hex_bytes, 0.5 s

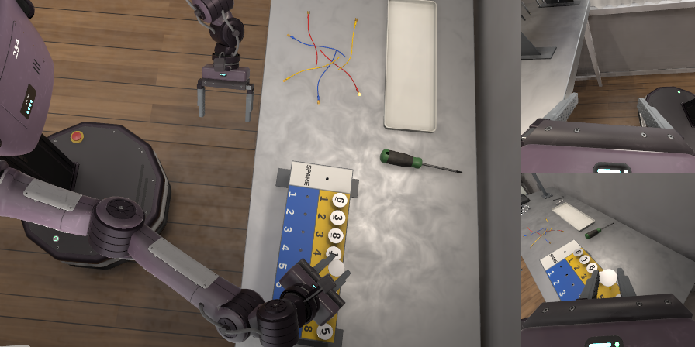R 145 1070 134, 57 63 53, 68 0 -73, 32. L -94 1271 547, -5 65 -76, -98 13 17, 110. Camera 1277, 0 96 29, 100 0 0

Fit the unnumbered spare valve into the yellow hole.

5E68059BE800800800FF07FE8017FD800800800000
